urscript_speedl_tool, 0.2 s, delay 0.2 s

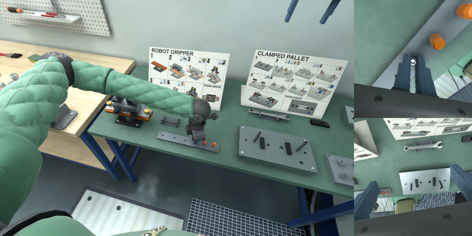R 461 228 656, 0 100 0, 99 0 -15, 110. L 81 664 421, 0 100 0, 20 0 -98, 9. Base. Head 8 49. Camera 1556, 0 76 64, 100 0 0

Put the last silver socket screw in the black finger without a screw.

speedl(in_tool([0.000, 0.000, 0.000, 0.00, 0.00, 0.00]), a=5) # right
rq_move(0) # right
speedl(in_tool([-0.013, -0.008, -0.098, -0.01, -0.01, -0.20]), a=5) # left
rq_move(255) # left
set_base([0.000, 0.000, 0.00])
set_head([0.00, 0.00])
